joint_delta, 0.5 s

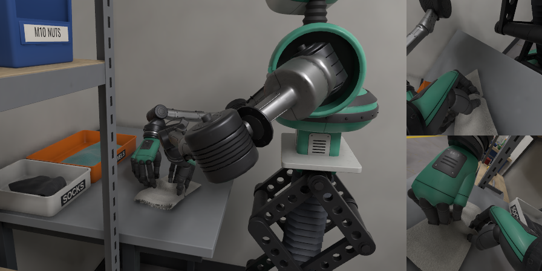R joints 41 12 -49 80 64 -74 -39, 441 60 24, -14 1 -99, 12 99 0, 5, tips 16 33 124, 23 54 126, 5 52 126, -12 47 122, -28 49 109. L joints 57 57 -84 118 80 -45 -46, 343 74 24, 14 -1 -99, 12 99 1, 4, tips 13 -33 124, 19 -52 126, 1 -51 126, -14 -49 122, -28 -49 109. Torso joints 308. Base. Camera 106 942 470, 20 -94 -29, -97 -22 5

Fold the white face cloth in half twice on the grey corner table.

R515507546551562464492495t504539481i496477489m501485493r500500500l500501500 L580511524579479395638496t507459480i499523489m503512493r501503499l500500500 B500500500
